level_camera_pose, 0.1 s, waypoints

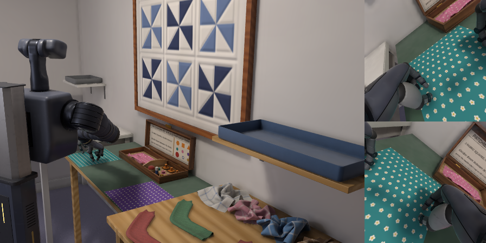R -499 685 1935, -7 99 8, 78 0 63, 3, tips 15 33 124, 16 60 125, 6 44 74, -10 40 66, -22 39 59. L -601 690 2087, 5 99 -10, -87 -1 -49, 4, tips 15 -33 124, 15 -62 126, 7 -44 74, -10 -40 66, -22 -39 60. Base. Camera 705, 0 23 97, 100 -1 0
R375671734493599508578500563003t500500500i500500500m500500500r500500500l500500500 L350672772505599490413499451004t500500500i500500500m500500500r500500500l500500500 B500500500

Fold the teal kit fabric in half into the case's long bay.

R379671736493599508578500563003t501500500 L353672774505599491413500451004t500499500i500500499
